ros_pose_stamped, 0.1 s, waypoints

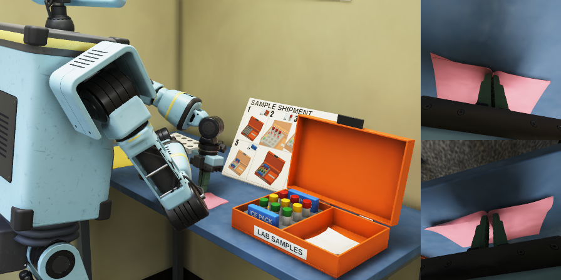R 367 -50 17, 38 -1 -92, 0 100 -1, 9. L 457 -48 16, -16 0 -99, 1 -100 -1, 3. Base. Camera -535 -1215 636, 63 72 -28, 76 -65 2
right_pose: {position: {x: 0.3674, y: -0.0496, z: 0.0169}, orientation: {x: 0.000, y: 0.981, z: -0.004, w: 0.195}}
right_gripper: {position: 0.0087}
left_pose: {position: {x: 0.4570, y: -0.0480, z: 0.0161}, orientation: {x: -0.997, y: -0.006, z: 0.082, w: 0.002}}
left_gripper: {position: 0.0026}
base: {forward: 0.0000, left: 0.0000, turn_left: 0.000}

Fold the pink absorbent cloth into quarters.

right_pose: {position: {x: 0.3675, y: -0.0500, z: 0.0149}, orientation: {x: 0.001, y: 0.981, z: -0.004, w: 0.193}}
right_gripper: {position: 0.0086}
left_pose: {position: {x: 0.4575, y: -0.0477, z: 0.0141}, orientation: {x: -0.997, y: -0.007, z: 0.079, w: 0.005}}
left_gripper: {position: 0.0000}
base: {forward: 0.0001, left: -0.0002, turn_left: 0.000}
